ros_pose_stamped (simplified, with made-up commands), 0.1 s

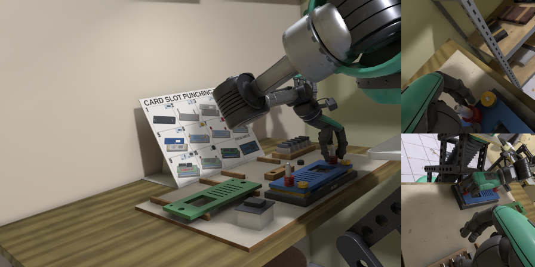R 502 -412 1011, 0 -1 -100, -65 76 0, 30, tips 15 25 124, 24 69 125, 6 69 125, -10 41 66, -21 39 60. L 309 -203 873, -3 -1 -100, 26 97 -2, 29, tips 14 -25 124, 24 -69 126, 6 -69 125, -10 -41 60, -22 -40 54. Base. Camera -220 815 1178, 72 -67 -18, -69 -72 -9
right_pose: {position: {x: 0.5016, y: -0.4119, z: 1.0109}, orientation: {x: 0.344, y: -0.939, z: 0.003, w: 0.002}}
right_gripper: {position: 0.0295}
right_thumb: {thumb_x: 0.0151, thumb_y: 0.0246, thumb_z: 0.1244}
right_index: {index_x: 0.0238, index_y: 0.0690, index_z: 0.1252}
right_middle: {middle_x: 0.0060, middle_y: 0.0694, middle_z: 0.1253}
right_ring: {ring_x: -0.0097, ring_y: 0.0407, ring_z: 0.0656}
right_little: {little_x: -0.0215, little_y: 0.0391, little_z: 0.0598}
left_pose: {position: {x: 0.3091, y: -0.2032, z: 0.8729}, orientation: {x: -0.130, y: -0.991, z: 0.008, w: 0.014}}
left_gripper: {position: 0.0290}
left_thumb: {thumb_x: 0.0143, thumb_y: -0.0249, thumb_z: 0.1241}
left_index: {index_x: 0.0236, index_y: -0.0689, index_z: 0.1256}
left_middle: {middle_x: 0.0061, middle_y: -0.0689, middle_z: 0.1253}
left_ring: {ring_x: -0.0097, ring_y: -0.0411, ring_z: 0.0601}
left_little: {little_x: -0.0220, little_y: -0.0400, little_z: 0.0544}
base: {forward: 0.0000, left: 0.0000, turn_left: 0.000}

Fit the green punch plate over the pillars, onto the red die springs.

right_pose: {position: {x: 0.5017, y: -0.4119, z: 1.0109}, orientation: {x: 0.343, y: -0.939, z: 0.003, w: 0.002}}
right_gripper: {position: 0.0297}
right_thumb: {thumb_x: 0.0152, thumb_y: 0.0244, thumb_z: 0.1244}
right_middle: {middle_x: 0.0060, middle_y: 0.0690, middle_z: 0.1252}
right_ring: {ring_x: -0.0097, ring_y: 0.0407, ring_z: 0.0657}
right_little: {little_x: -0.0212, little_y: 0.0392, little_z: 0.0593}
left_pose: {position: {x: 0.3093, y: -0.2034, z: 0.8825}, orientation: {x: -0.130, y: -0.991, z: 0.008, w: 0.014}}
left_thumb: {thumb_x: 0.0145, thumb_y: -0.0246, thumb_z: 0.1241}
left_index: {index_x: 0.0236, index_y: -0.0692, index_z: 0.1256}
left_middle: {middle_x: 0.0061, middle_y: -0.0690, middle_z: 0.1253}
left_ring: {ring_x: -0.0097, ring_y: -0.0401, ring_z: 0.0651}
left_little: {little_x: -0.0210, little_y: -0.0390, little_z: 0.0584}
base: {forward: 0.0000, left: 0.0001, turn_left: 0.000}
